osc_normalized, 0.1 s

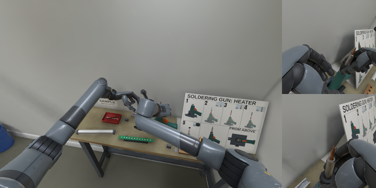R 645 -1 167, 44 16 -88, 34 -94 0, 27, tips 15 24 123, 25 68 124, 6 67 124, -13 41 58. L 625 133 205, -40 -72 -57, -87 49 -1, 28, tips 17 -25 124, 25 -69 125, 6 -69 125, -13 -40 66. Base. Camera 134 16 709, 76 14 -63, 18 -98 0

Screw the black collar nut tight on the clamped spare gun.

[0.000, 0.002, -0.001, 0.002, -0.008, 0.245, 0.34, 0.000, 0.000, 0.000, 0.000, 0.000, 0.000, 0.000, 0.000, 0.000, 0.000, 0.000, 0.000, 0.001, 0.004, -0.001, 0.000, 0.000, 0.000, 0.43, 0.000, 0.000, 0.000, 0.000, 0.000, 0.000, 0.000, 0.000, 0.000, 0.000, 0.000, 0.000, 0.000, 0.000, 0.000]
